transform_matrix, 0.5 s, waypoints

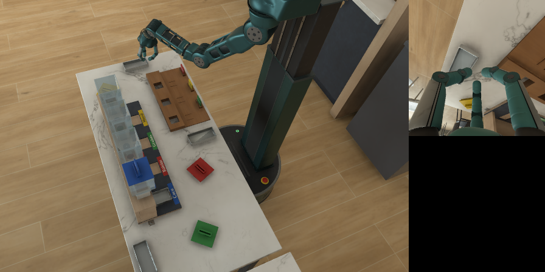R 415 -454 80, 17 1 -99, -2 100 0, 22, tips 0 -20 152, 17 10 152, -17 10 152. Base. Camera 710 849 1347, -26 -49 -83, -92 38 6
matrix: -0.985 -0.019 0.170 0.415 -0.018 1.000 0.007 -0.454 -0.170 0.004 -0.985 0.080; gripper: 0.022; thumb: 0.000 -0.020 0.152; index: 0.017 0.010 0.152; middle: -0.017 0.010 0.152
base: 0.000 0.000 0.000

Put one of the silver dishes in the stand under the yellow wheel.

matrix: -0.984 -0.020 0.177 0.419 -0.019 1.000 0.005 -0.456 -0.177 0.002 -0.984 0.024; gripper: 0.023; thumb: 0.000 -0.019 0.152
